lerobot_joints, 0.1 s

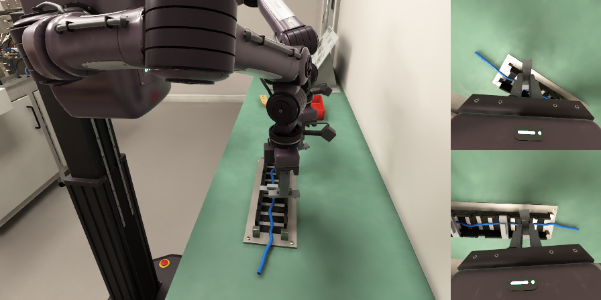R joints 98 27 -112 102 -70 3 -23, 451 -94 97, 0 0 -100, 12 -99 0, 13. L joints 105 27 -123 98 -63 9 8, 484 129 97, 0 0 -100, 49 -87 0, 13. Torso joints 806. Base. Camera 454 -666 524, -20 85 -49, 98 20 -6
{"right_j1.pos": 98.0, "right_j2.pos": 27.1, "right_j3.pos": -112.4, "right_j4.pos": 102.2, "right_j5.pos": -69.8, "right_j6.pos": 2.7, "right_j7.pos": -22.9, "right_grip.pos": 12, "left_j1.pos": 104.8, "left_j2.pos": 27.2, "left_j3.pos": -122.5, "left_j4.pos": 97.9, "left_j5.pos": -62.8, "left_j6.pos": 9.2, "left_j7.pos": 8.4, "left_grip.pos": 12, "t1.pos": 805.9, "forward.pos": 0.0, "left.pos": 0.0, "turn_left.pos": 0.0}

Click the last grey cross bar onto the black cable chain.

{"right_j1.pos": 96.4, "right_j2.pos": 30.6, "right_j3.pos": -112.4, "right_j4.pos": 107.0, "right_j5.pos": -69.8, "right_j6.pos": -0.6, "right_j7.pos": -14.8, "right_grip.pos": 0, "left_j1.pos": 104.9, "left_j2.pos": 21.8, "left_j3.pos": -121.3, "left_j4.pos": 101.2, "left_j5.pos": -62.3, "left_j6.pos": 8.5, "left_j7.pos": 2.3, "left_grip.pos": 0, "t1.pos": 806.5, "forward.pos": 0.1, "left.pos": 0.0, "turn_left.pos": 0.0}
